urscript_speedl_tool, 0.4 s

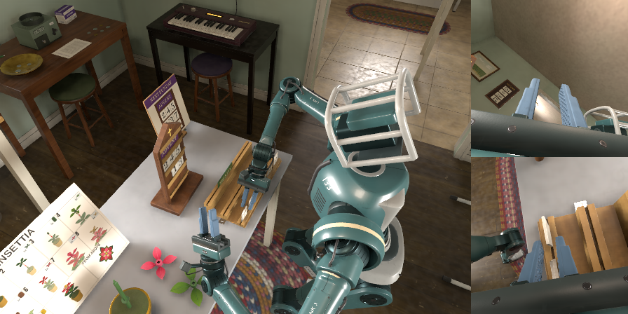R 42 1072 760, -26 82 -51, -90 0 45, 20. L -79 807 547, -8 -78 62, 72 -48 -51, 30. Base. Camera 1893, 0 73 68, 100 0 0

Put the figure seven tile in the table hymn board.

speedl(in_tool([0.000, 0.000, 0.000, 0.00, 0.00, 0.00]), a=5) # right
rq_move(255) # right
speedl(in_tool([0.000, 0.000, 0.000, 0.00, 0.00, 0.00]), a=5) # left
rq_move(185) # left
set_base([0.000, 0.000, 0.000])
